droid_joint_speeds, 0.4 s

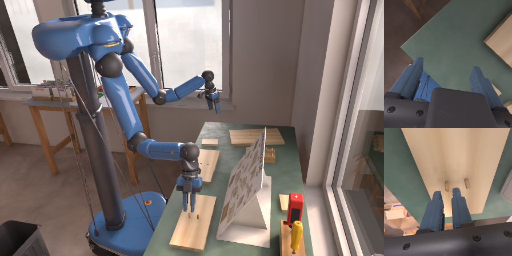R joints 42 11 96 -20 -95 58, 368 -583 860, -10 -38 -92, 97 -26 0, 17. L joints -2 22 96 -1 -108 25, 584 197 929, 16 0 -99, 38 -92 6, 78. Torso joints 695. Base. Camera 363 -1434 1648, 4 89 -46, 100 -7 -6

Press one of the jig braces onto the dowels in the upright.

[0.00, 0.01, 0.04, 0.00, -0.05, -0.02, 0.82, -0.50, 0.06, -0.38, 0.00, 0.12, -0.24, 0.17, 0.000, 0.000, 0.000, 0.000]
